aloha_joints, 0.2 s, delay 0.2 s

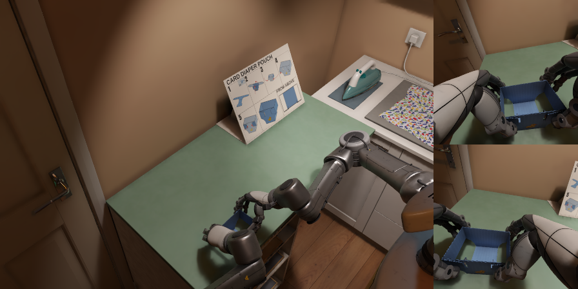R joints 61 40 -76 130 28 -87 124, 552 8 75, 2 40 -92, 97 -25 -8, 76, tips 11 5 134, 26 97 135, 7 96 135, -11 91 132. L joints 68 61 -91 137 24 -72 130, 548 108 73, 6 -39 -92, -96 -27 4, 77, tips 11 -6 134, 25 -99 136, 6 -99 135, -11 -94 131. Torso joints 679. Base. Camera 102 609 1190, 50 -50 -71, -71 -70 0
[1.181, 1.068, -1.581, 2.399, 0.413, -1.248, 2.277, 0.74, 0.011, -0.006, 0.134, 0.025, -0.099, 0.136, 0.006, -0.099, 0.135, -0.011, -0.094, 0.131, 1.066, 0.697, -1.324, 2.263, 0.497, -1.520, 2.158, 0.73, 0.011, 0.005, 0.134, 0.026, 0.097, 0.135, 0.007, 0.096, 0.135, -0.011, 0.091, 0.132, 0.679, 0.000, 0.000, 0.000]

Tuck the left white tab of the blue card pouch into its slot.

[1.183, 1.071, -1.580, 2.402, 0.416, -1.249, 2.276, 0.83, 0.010, 0.001, 0.134, 0.025, -0.101, 0.136, 0.006, -0.102, 0.135, -0.011, -0.104, 0.131, 1.069, 0.698, -1.320, 2.265, 0.502, -1.521, 2.157, 0.83, 0.011, 0.000, 0.134, 0.026, 0.102, 0.135, 0.006, 0.102, 0.135, -0.011, 0.103, 0.132, 0.679, 0.000, 0.000, 0.000]
